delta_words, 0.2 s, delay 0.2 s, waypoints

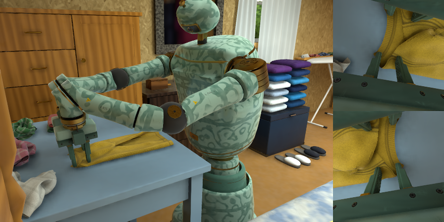R -308 369 765, 10 99 -4, -86 6 -50, 32. L -267 369 684, 1 100 10, 86 -6 50, 32. Base. Camera 1204, 0 30 95, 100 1 0

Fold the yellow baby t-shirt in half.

R down 4 tipright 1 close 4 L down 5 tipaway 0 close 4 B500500500
